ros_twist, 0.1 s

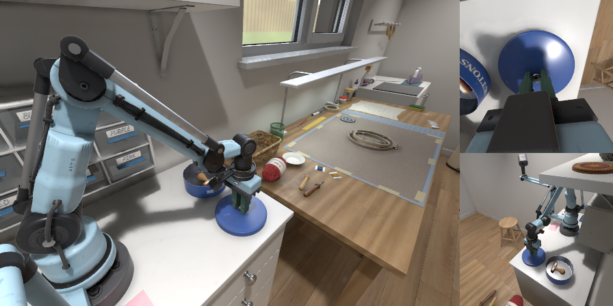R 379 -90 35, 0 0 -100, 6 -100 0, 19. Camera 62 -375 489, 59 62 -53, 72 -69 0

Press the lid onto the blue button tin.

twist: {linear: {x: 0.000, y: 0.000, z: 0.077}, angular: {x: 0.00, y: 0.00, z: 0.00}}
gripper: {position: 0.000}
